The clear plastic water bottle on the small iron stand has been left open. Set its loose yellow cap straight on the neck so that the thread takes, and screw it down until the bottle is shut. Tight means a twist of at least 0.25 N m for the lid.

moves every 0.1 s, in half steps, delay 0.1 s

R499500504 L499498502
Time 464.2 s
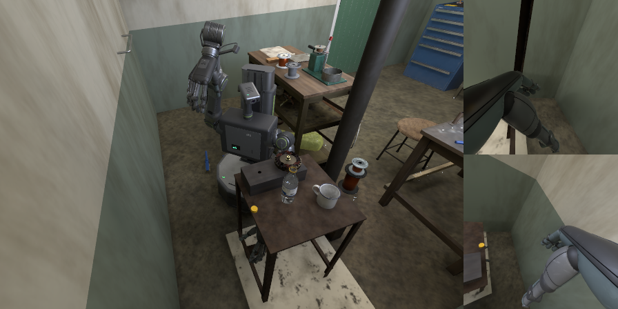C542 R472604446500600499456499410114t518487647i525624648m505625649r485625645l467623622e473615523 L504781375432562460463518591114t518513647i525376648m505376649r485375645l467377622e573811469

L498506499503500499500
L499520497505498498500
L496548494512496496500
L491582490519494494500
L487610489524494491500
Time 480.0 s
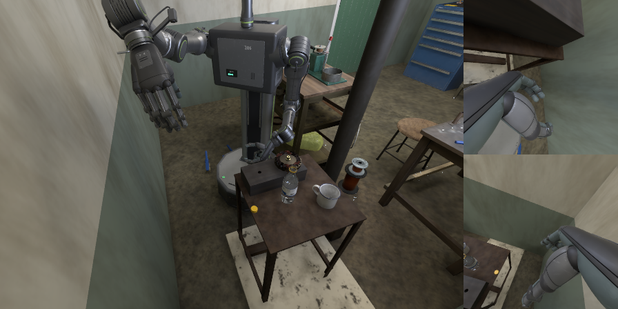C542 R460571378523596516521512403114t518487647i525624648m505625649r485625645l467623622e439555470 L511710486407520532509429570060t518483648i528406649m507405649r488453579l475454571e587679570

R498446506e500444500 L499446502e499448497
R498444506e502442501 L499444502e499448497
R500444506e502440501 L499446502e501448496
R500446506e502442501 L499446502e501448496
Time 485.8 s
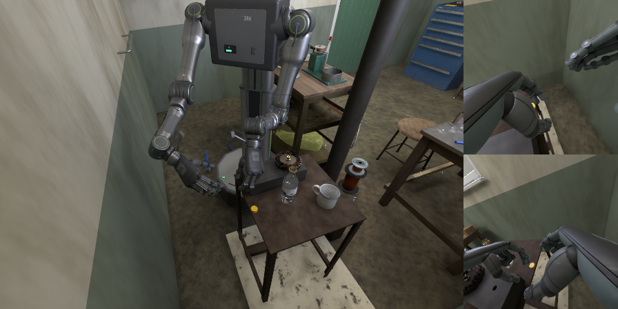C542 R474662397573562529532506405100t518497648i525615650m505615649r485616645l468613627e435613488 L500679403460591495469492595044t518475648i528413649m507413649r488452579l475454571e553658503

L502506494500498496500
L509516484500496492500
L517534467503494482500
L526552451503490472500
L532562441503488466500
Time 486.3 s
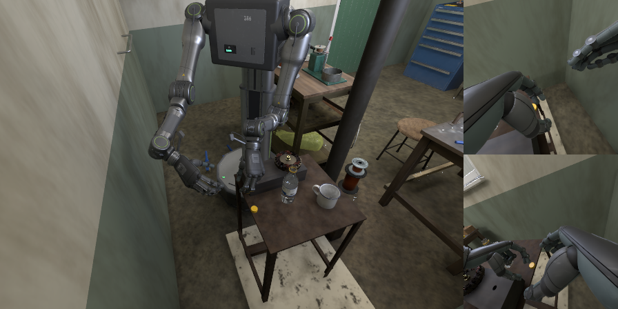C542 R474662397573562529532506405100t518497648i525615650m505615649r485616645l468613627e435613488 L501682401464593494467493594044t518475648i528413649m507413649r488452579l475454571e552658501

L536564437503488464500
L540562449505490464500
L541558463507494464500
L537548479507498470500
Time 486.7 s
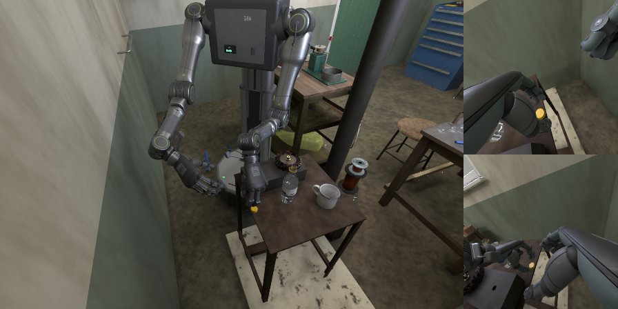C542 R474662397573562529532506405100t518497648i525615650m505615649r485616645l468613627e435613488 L508695390485599496460498591044t518475648i528413649m507413649r488452579l475454571e551655489

L528534491507502476500
L520522499505502484500
L512510502502502490500
hold
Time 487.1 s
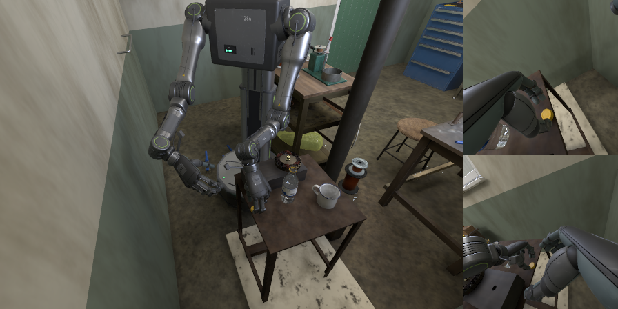C542 R474662397573562529532506405100t518497648i525615650m505615649r485616645l468613627e435613488 L514701388498600499460500592044t518475648i528413649m507413649r488452579l475454571e551654486

hold
hold
L500510502
L500520502
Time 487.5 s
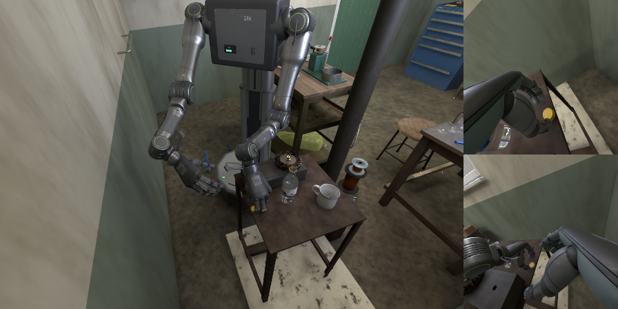C542 R474662397573562529532506405100t518497648i525615650m505615649r485616645l468613627e435613488 L514701388500600500460500592044t518475648i528413649m507413649r488452579l475454571e551654486

L500532502
L500534504
L500528502
L500516504
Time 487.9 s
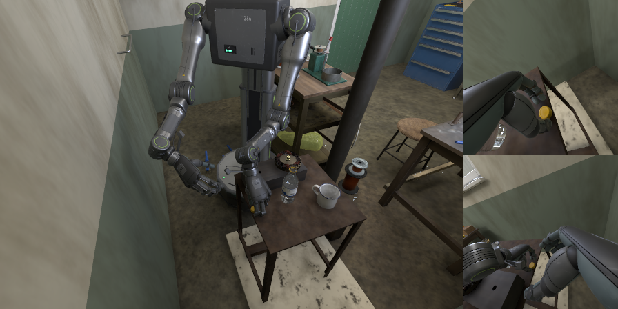C542 R474662397573562529532506405100t518497648i525615650m505615649r485616645l468613627e435613488 L514707388500600500460500592044t518475648i528413649m507413649r488452579l475454571e551654486

L500506502
hold
L502502502500500498500
hold
hold
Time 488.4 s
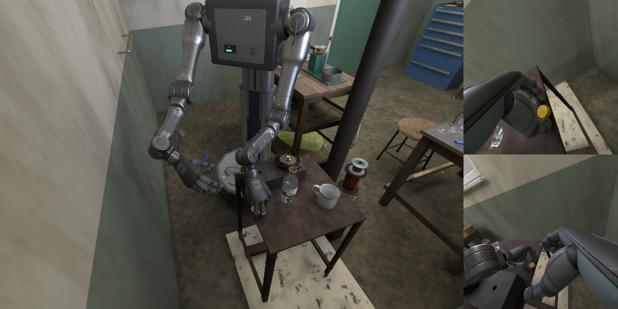C542 R474662397573562529532506405100t518497648i525615650m505615649r485616645l468613627e435613488 L514708388500600500460500592044t518475648i528413649m507413649r488452579l475454571e551654486

hold
L500502504t500497500i500503500m500503500
L500500504t500496500i500504500m500504500
Lm500504500
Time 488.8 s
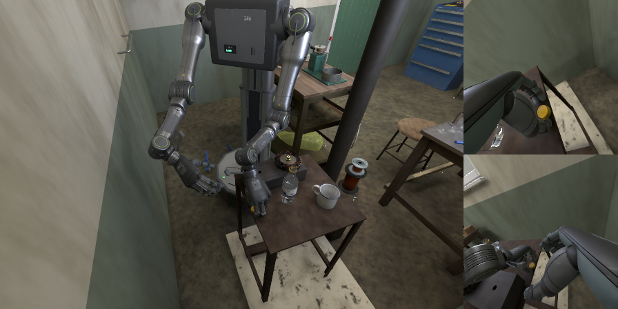C542 R474662397573562529532506405100t518497648i525615650m505615649r485616645l468613627e435613488 L514708388500600500460500592042t518475648i528415649m507415649r488452579l475454571e551654486

Lt500496500i500504500m500504500
Lt500496500i500504500m500504500
Lt500496500i500504500m500504500
Lt500495500i500504500m500504500
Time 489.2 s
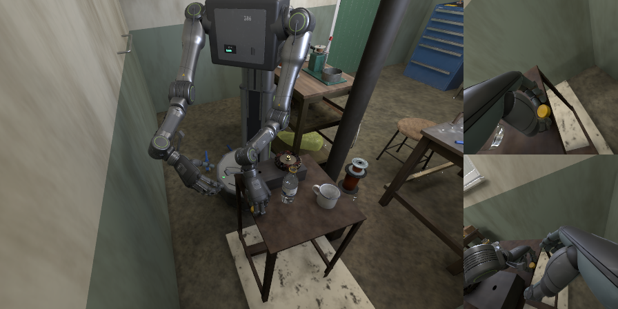C542 R474662397573562529532506405100t518497648i525615650m505615649r485616645l468613627e435613488 L514708388500600500460500592035t518473648i528420649m507420649r488452579l475454571e551654486

Lt500495500i500504500m500504500
Lt500495500i500504500m500504500
Lt500494500i500504500m500504500
Lt500494499i500504500m500505500
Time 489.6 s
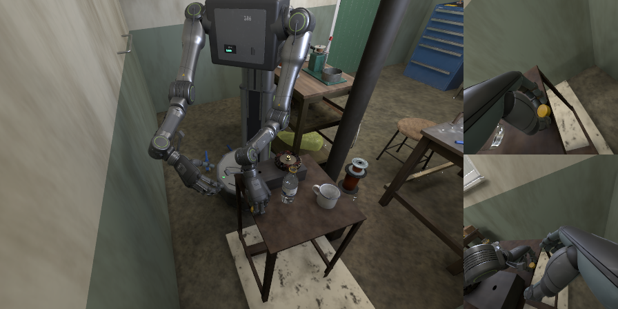C542 R474662397573562529532506405100t518497648i525615650m505615649r485616645l468613627e435612488 L514708388500600500460500592027t518470649i528425649m507425649r488452579l475454571e551654486

L502500502t500498499i500504500m500499500
L502490502t500492498i500502499m500502499
L504476502t501480495i499507498m500508497r500500497l500499498
R502496504 L514450498500500502500t503469490i498512495m499514494r500500496l501500497
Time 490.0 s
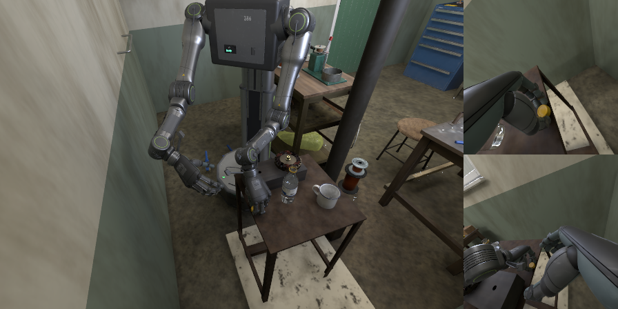C542 R474662397573562529532506405100t518497648i525615650m505615649r485616645l468613627e435613488 L514707388500600500460500592025t518469648i528426649m507425649r488452579l475454571e551654486

L528428497502502504500t503467489i497515495m499516493l501500497
L548408496502504508500i497516494m499517492r500500496l501499497
L562396496502508510500l501499497
L570388498502512510500r500500497l501499497
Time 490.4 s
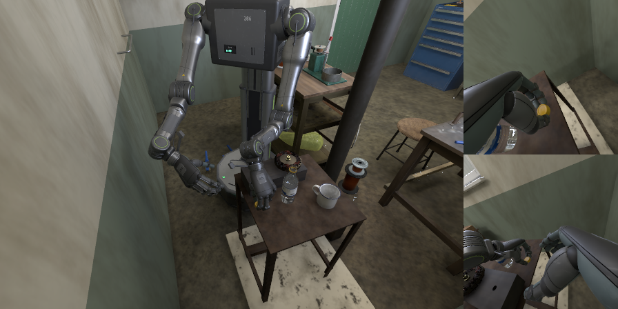C542 R474662397573562529532506405100t518497648i525615650m505615649r485616645l468613627e435612488 L519696387497600500461499592022t518466648i528427649m507425649r488452574l475453567e555655485

L570382502500518508500m500516493r500499497l500500497
L568380508500522506500
L563380516498526504500r500499497l500500497
L561380526496524502500
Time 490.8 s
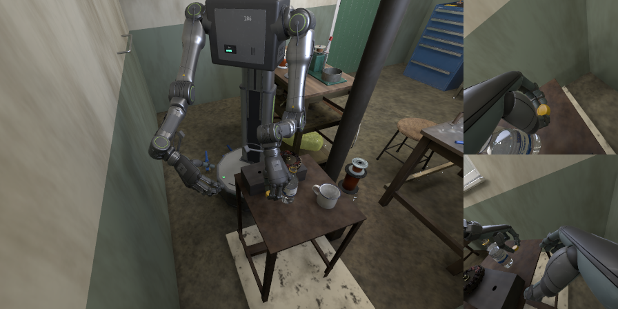C542 R474662397573562529532506405100t518497648i525615650m505615649r485616645l468613627e435612488 L531676387493600500470498596022t518466648i528427649m508426649r488452570l475452563e570654480

L561384538496520500500r500499497l500499498
L564392550496514498500
L568406558498510496500
L566432558500508492500r499498499l500499499
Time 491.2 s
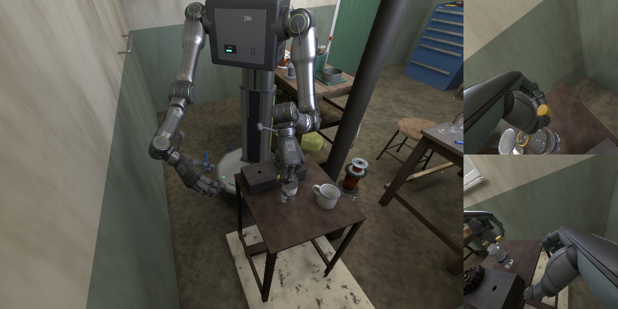C542 R474662397573562529532506405100t518497648i525615650m505615649r485616645l468613627e435612488 L542658393493600498481501598022t518466648i528427649m508426649r488451567l474451561e586651475

L560458552502506490500
L551478542504506490500
L539490529504504490500
L525496519
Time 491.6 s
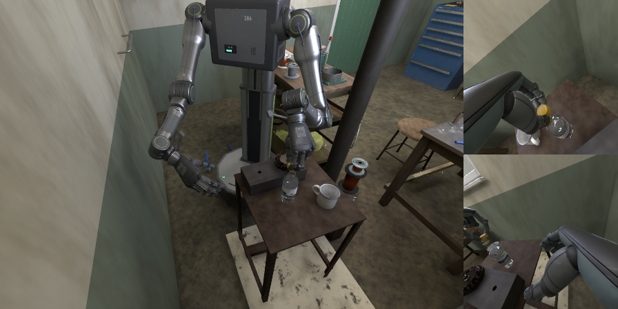C542 R474662397573562529532506405100t518497648i525615650m505615649r485616645l468613627e435612487 L552651401497600498484501599022t518466648i528427649m508426649r488449567l474450560e599648475

L514498512
L506498508502500498500
hold
hold
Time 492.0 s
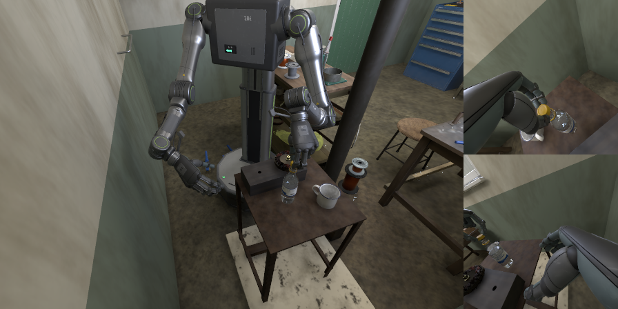C542 R474662397573562529532506405100t518497648i525615650m505615649r485616645l468613627e435612487 L554651402500600500485500599022t518466648i528427649m508426649r488449567l474450560e603647475

L500498502
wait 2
L498504504
L498510504
L498516504
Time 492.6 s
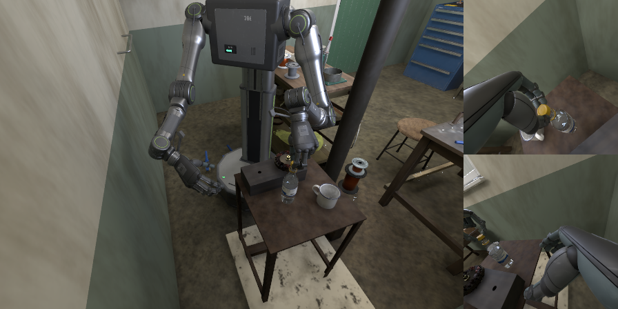C542 R474662397573562529532506405100t518497648i525615650m505615649r485616645l468613627e435612487 L554652402500600500485500599022t518466648i528427649m508426649r488449567l474450560e603647475

L498518502
L498516502
L498514502
L500512504
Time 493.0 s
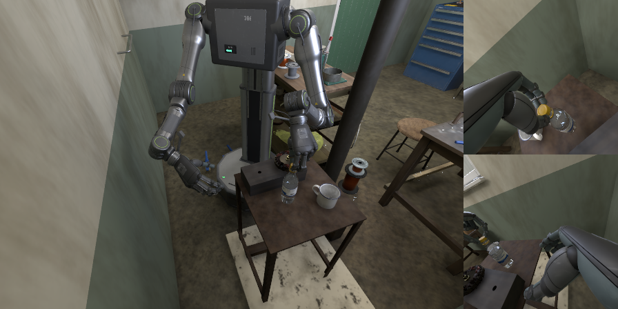C542 R474662397573562529532506405100t518497648i525615650m505615649r485616645l468613627e435612487 L554655402500600500485500599022t518466648i528427649m508426649r488449567l474450560e602649478

L500510504
L500510502
L500510502
L500512502
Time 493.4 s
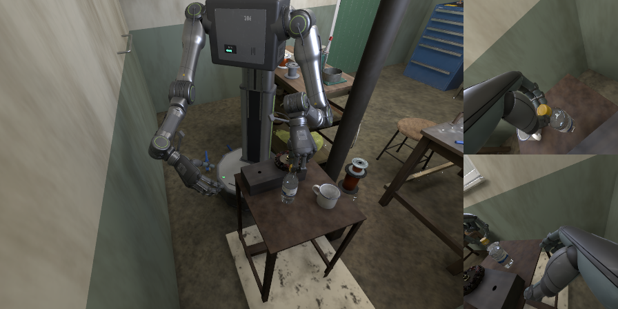C542 R474662397573562529532506405100t518497648i525615650m505615649r485616645l468613627e435612487 L554656402500600500485500599022t518466648i528427649m508426649r488449567l474450560e601650479

L500512502500502498500
L500512504500514498500
L502512504500532500500
L502510504500562500500
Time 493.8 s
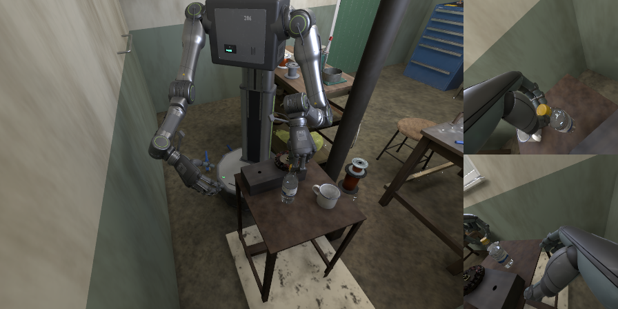C542 R474662397573562529532506405100t518497648i525615650m505615649r485616645l468613627e435612487 L554657402500600499490501599022t518466648i528427648m508426648r488449567l474450560e602650480

L502510504502588500500
L504512504502606500500
L504512506502614502500
L504510506502612502500
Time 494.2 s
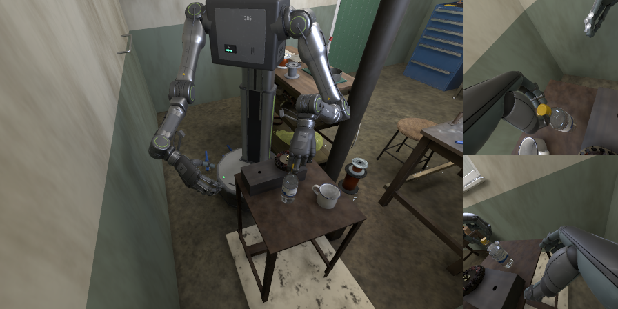C542 R474662397573562529532506405100t518497648i525615650m505615649r485616645l468613627e435612487 L554657402502600499546500589022t518466648i528427648m508426648r488449567l474450560e624638477

L506510506502604504500
L506510504502598504500
L506510504502596504500
L506510502502596502500
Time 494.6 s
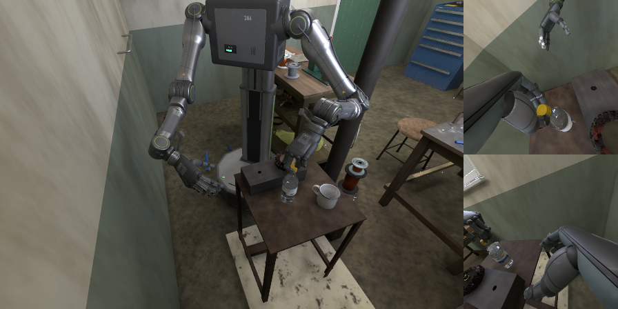C542 R474662397573562529532506405100t518497648i525615650m505615649r485616645l468613627e435612487 L554657403501600500584499554022t518466648i528427648m508426648r488449567l474450560e633629472

R500498504 L506510502500598502500
L506510502500600502500
L506510502502604502500
L504510502502610500500
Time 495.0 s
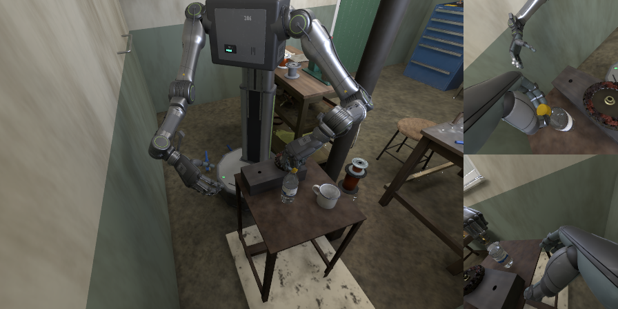C542 R474662397573562529532506405100t518497648i525615650m505615649r485616645l468613627e435612487 L555657403500600499600500500022t519466648i528427648m508426648r488449567l474450560e631625464

L504510500502616500500
L502510500502600500500
L502510502502570498500
L502510502502540498500
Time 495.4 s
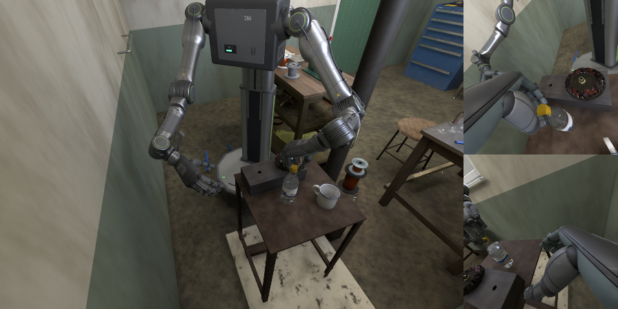C542 R474662397573562529532506405100t518497648i525615650m505615649r485616645l468613627e435612487 L555657403499600499580501440022t519466648i528427648m508426648r488449567l474450560e615626451

hold
hold
hold
hold
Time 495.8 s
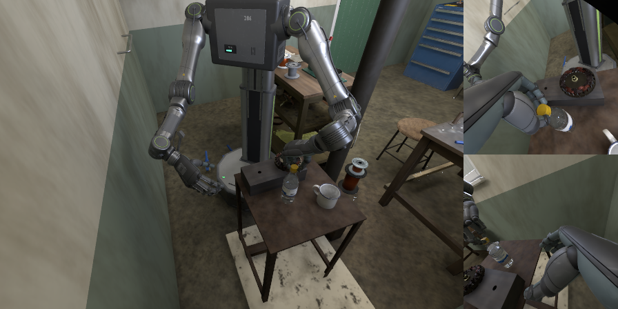C542 R474662397573562529532506405100t518497648i525615650m505615649r485616645l468613627e435612487 L555657403499600500575500434022t519466648i528427648m508426648r488449567l474450560e613626450

L502508502t501478493i498509497m499510496
Lt500495499i500502499m500502499
L502506502t500501500i500499500m500499500
L502504502
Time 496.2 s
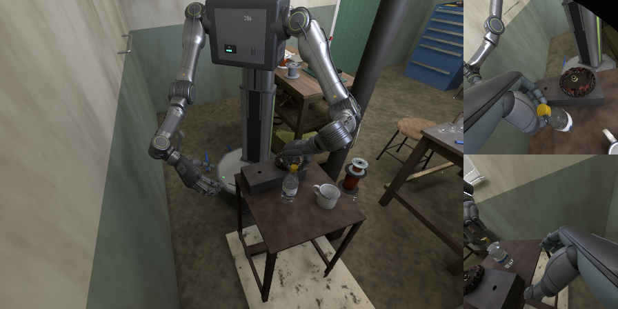C542 R474662397573562529532506405100t518497648i525615650m505615649r485616645l468613627e435612487 L555657403499600500575500434024t519467648i528426648m507425648r488449567l474450560e613626450

Lt500501500
L500498504i500499500m500499500
L500494504t500503500i500496500m500496500
L502494504500498500500t500506499i500491500m500491500r500501502l501502504
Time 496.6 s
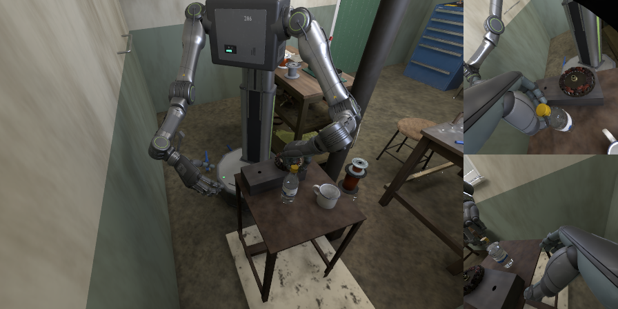C542 R474662397573562529532506405100t518497648i525615650m505615649r485616645l468613627e435612488 L555658403500600500575500434027t518469648i528425649m507424648r488449567l474450560e613626450

L502492502500492500500t500507500i500489501m500489501r500502508l500501503
L504492502500480500500t500504500i500493501r500501506l501502507
L502494502500460500500t500501500m500497500r500501503l501501504
L502496504500440500500m500501500r500500502l500501502
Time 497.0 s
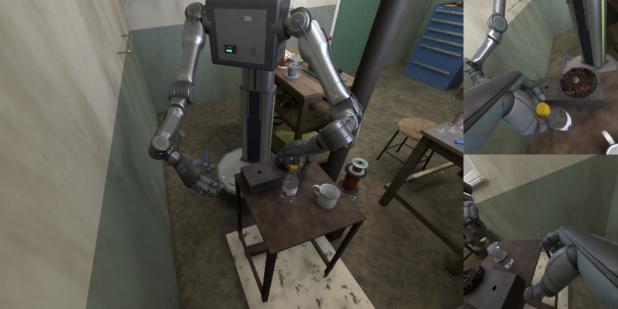C542 R474662397573562529532506405100t518497648i525615650m505615649r485616645l468613627e435613488 L556657402500600500579500439044t518475648i528414650m507413649r488451573l474453566e614625450

L500496504500418500500r500500502l500500502
L500496504498400500500r500500502
L500496504498394502500r500500502l501500502
L498496504498396502500r500500502l501500502
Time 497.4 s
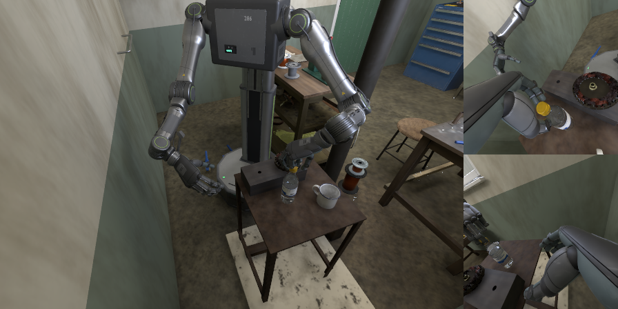C542 R474662397573562529532506405100t518497648i525615650m505615649r485616645l468613627e435613488 L556657403501600500600499490043t518475648i528414650m507414649r488451575l474453568e629624460

L498496504498400504500r500500502
L496496504498402502500l500500502
L496498504498404502500r500501501
L496496504498404502500r500501501
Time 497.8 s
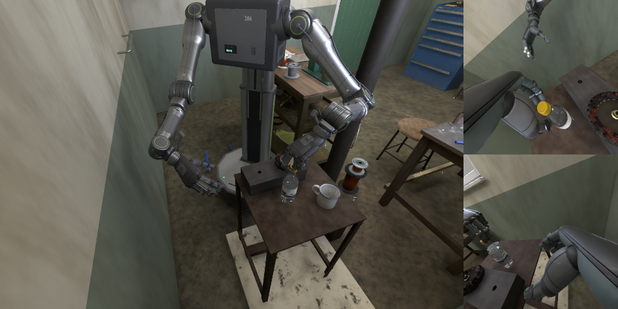C542 R474662397573562529532506405100t518497648i525615650m505615649r485616645l468613627e435612488 L556657403501600501592499539043t518475648i528414650m507414649r488451577l474453570e635625468

L496496502496400502500r500501501
L498496502496396500500l501500500
L498496502498390500500
L498496502498386500500
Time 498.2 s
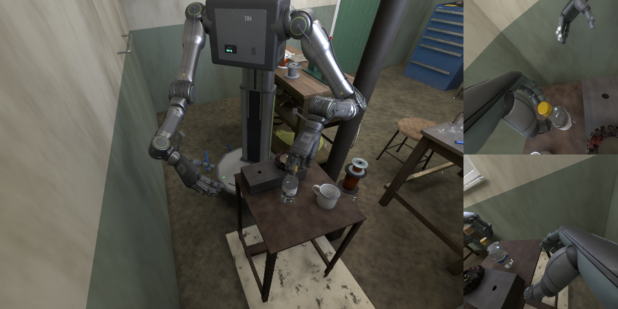C542 R474662397573562529532506405100t518497648i525615650m505615649r485616645l468613627e435612487 L556657403500600501556500583043t518475648i528414650m507414649r488452578l474453571e632632476

L496496502498392498500
L496496502498408498500
L498496504500432498500
L498498504500456498500
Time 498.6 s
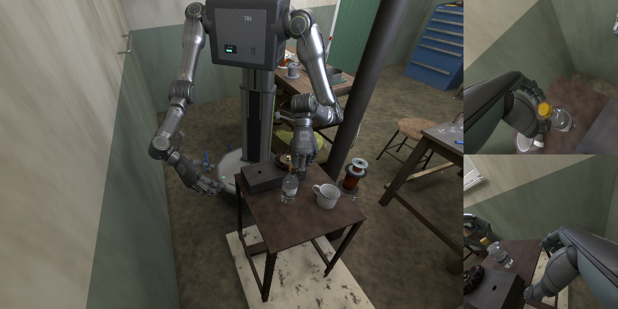C542 R474662397573562529532506405100t518497648i525615650m505615649r485616645l468613627e435612487 L555657403499600500500500600043t518475648i528414650m507414649r488452578l475453571e612645480

L500498504500476496500
hold
L500498502500496498500
L498498502
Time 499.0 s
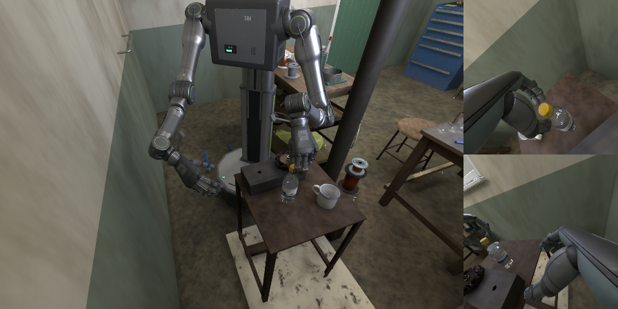C542 R474662397573562529532506405100t518497648i525615650m505615649r485616645l468613627e435612487 L555657403500600500486500599043t518475648i528414650m507414649r488452578l475453571e603649480

hold
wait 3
L500496504
hold
hold
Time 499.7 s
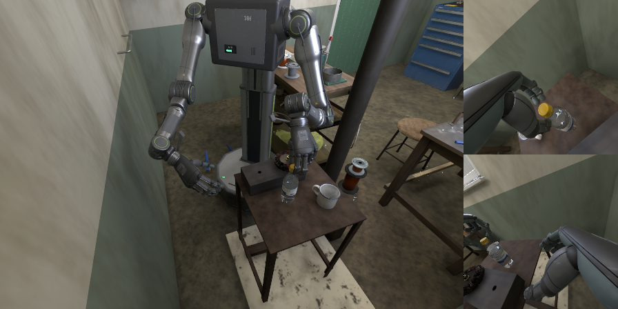C542 R474662397573562529532506405100t518497648i525615650m505615649r485616645l468613627e435612488 L555657403500600500485500599043t518475648i528414650m507414649r488452578l475453571e603649480

hold
L496500502t500499500i500503499m500502500
L494500502t500496500i500506499m500505500
L492500502i500506500
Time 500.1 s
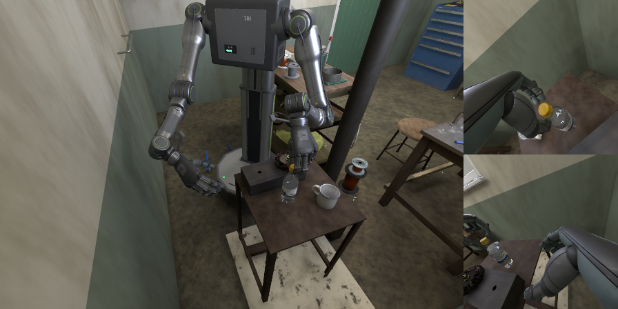C542 R474662397573562529532506405100t518497648i525615650m505615649r485616645l468613627e435612487 L555657403500600500485500599039t518474648i528417649m507416649r488452578l475453571e602650480

Lm500505500
L498498502t499497500i500504500m500505500
Lt499497500i500505500m500505500
Lt500497500i500505500m500505500
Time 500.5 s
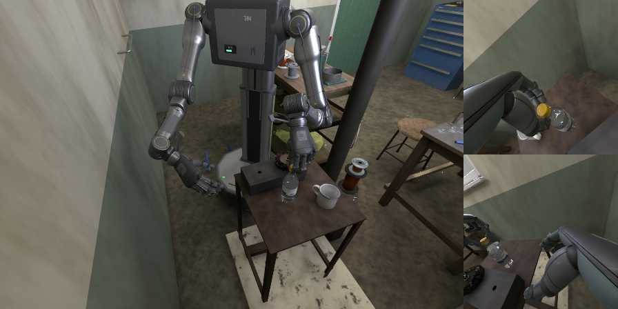C542 R474662397573562529532506405100t518497648i525615650m505615649r485616645l468613627e435612487 L554657403500600500485500599031t518470648i528422649m507422649r488452578l475453571e601650480

Lt500497500i500505500m500505500
L500500502t500501500i500501500m500501500
L500502502t501488497i499505498m500504497r500500499l500500499
L500508504t502476493i498510496m499509495r500500496l500500497
